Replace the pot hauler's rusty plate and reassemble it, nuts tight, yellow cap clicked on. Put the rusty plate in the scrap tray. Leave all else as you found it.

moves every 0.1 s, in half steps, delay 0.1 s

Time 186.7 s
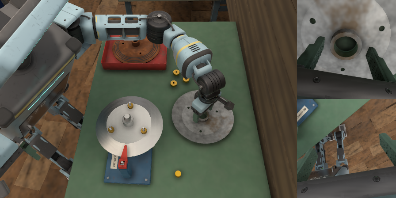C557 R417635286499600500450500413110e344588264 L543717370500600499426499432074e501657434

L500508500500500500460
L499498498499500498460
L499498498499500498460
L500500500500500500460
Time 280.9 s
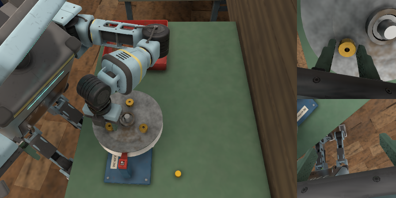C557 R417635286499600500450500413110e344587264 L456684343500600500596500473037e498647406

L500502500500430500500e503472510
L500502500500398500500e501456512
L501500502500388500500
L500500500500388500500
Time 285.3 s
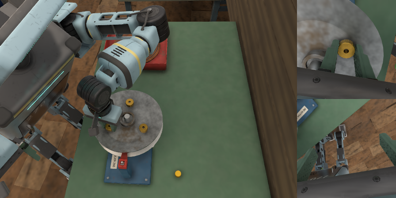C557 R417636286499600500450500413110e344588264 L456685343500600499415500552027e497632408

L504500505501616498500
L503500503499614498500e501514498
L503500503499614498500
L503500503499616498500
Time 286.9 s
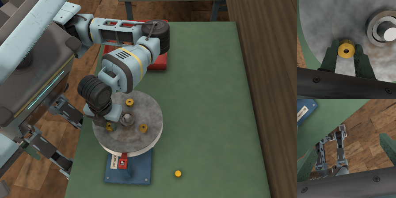C557 R418635286499600500451500413110e344587264 L457685344500600500596500473027e498643407

hold
L498498499500498500510
hold
L499500498
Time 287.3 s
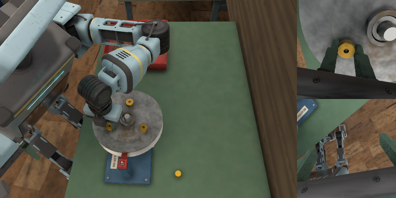C557 R418635286499600500450500413110e344587264 L456685343500600500596500473037e498643406

L502500499498500501500
L500500500498480501500
L500500500500434500500
L500502500500400500500
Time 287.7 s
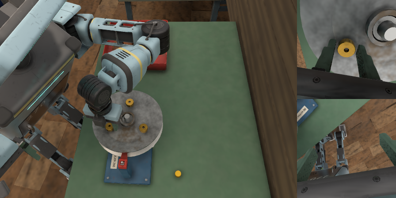C557 R418635286499600500450500413110e344587264 L456685343500600499599500485037e498643407

L500500500500390500500e499480502
L500500500500388500500
L500500500500386500500
L500500500500386500500
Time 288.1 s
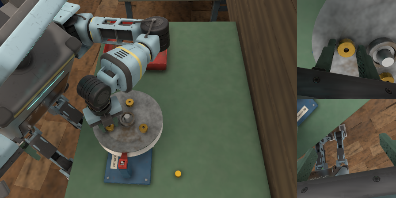C557 R417635286499600500450500413110e344587264 L456685343500600499578500563037e498639407

L501500502500388500500e499482504
L500500500498388501500
L500500500498388501500
L500500500500386500500e499484504
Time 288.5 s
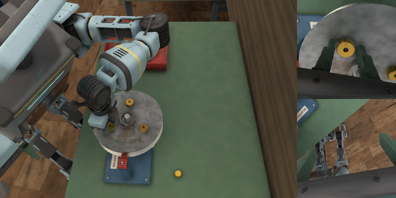C557 R417635286499600500450500413110e344587264 L456685343501600499505501600037e498636408

L500500500500386500500
L500500500500388500500
L500500500500388500500e497478503
L500500500498388501500
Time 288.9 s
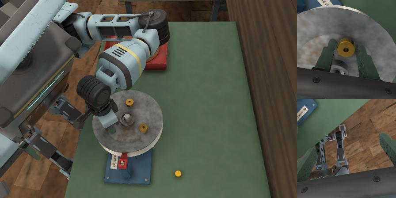C557 R417635286499600500451500413110e344587264 L456685343501600500428500570037e497632408

L500500500498388501500
L500500500500386500500e497480503
L500500500500386500500
L500500500500388500500
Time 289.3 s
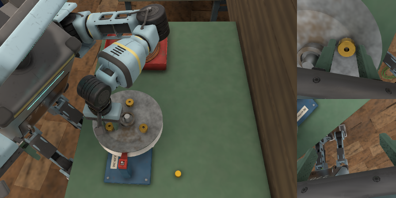C557 R418635286499600500451500413110e344587264 L456685343501600500400501492037e496628409

L501500502500388500500e495478504
L502500501500386500500
L500500500500388500500e492474502
L500500500500388500500
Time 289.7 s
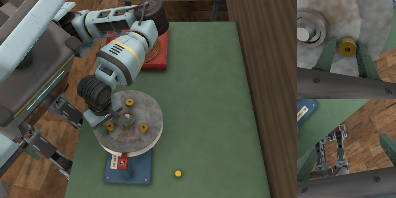C557 R417635286499600500450500413110e344587264 L456685343500600500440500420037e495623409

L500500500500388500500
L500500500500386500500e490472503
L500500500500386500500
L500498500500408500463
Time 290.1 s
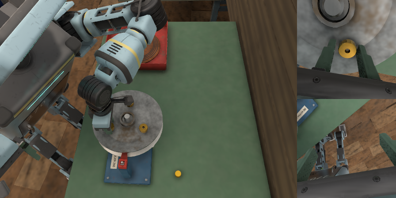C557 R418635286499600500451500413110e344587264 L456685343500600500520500402037e493617410

L500500500500454500500
L500500500500488500500
hold
L501500502500522500500
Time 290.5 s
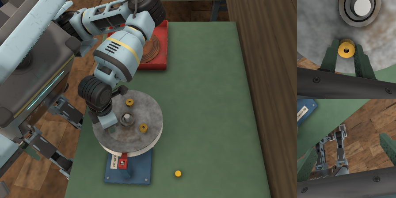C557 R418635286499600500450500413110e344587264 L456685343500600500549500413027e493616410

L501500502500566500500
L499500502500600500500e508520500
L499500502500612500500
L499500502500616500500
